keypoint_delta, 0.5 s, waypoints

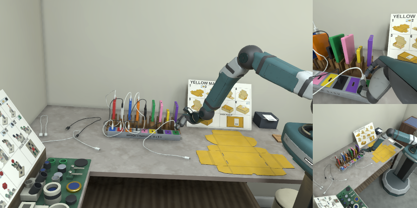R 164 641 1303, -63 77 3, 9 4 100, 4, tips 18 33 107, 18 59 108, 7 45 63. Base. Camera 707, 4 37 93, 100 -10 0

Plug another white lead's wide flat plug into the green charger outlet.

R500508501502500506501500497t503526482i506475478m500500500 B500500500
